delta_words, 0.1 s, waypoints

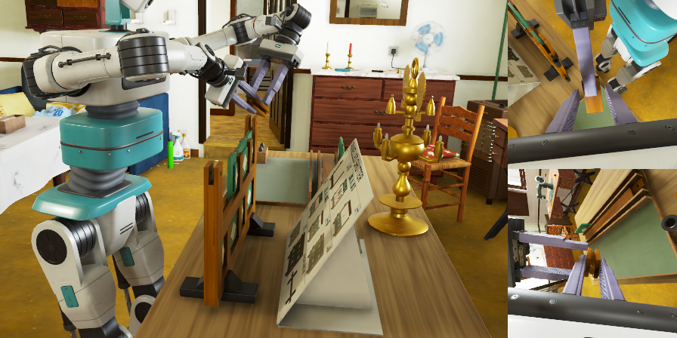R 7 259 1483, 52 53 67, -42 84 -34, 25. L 20 242 1497, -41 85 -33, -74 -11 66, 52. Base. Camera 546, 1 29 96, 100 -3 0

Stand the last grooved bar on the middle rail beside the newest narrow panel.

R up 20 tipnear 2 cw 3 tipleft 3 close 24 L right 20 up 10 away 10 tipaway 0 B500500500
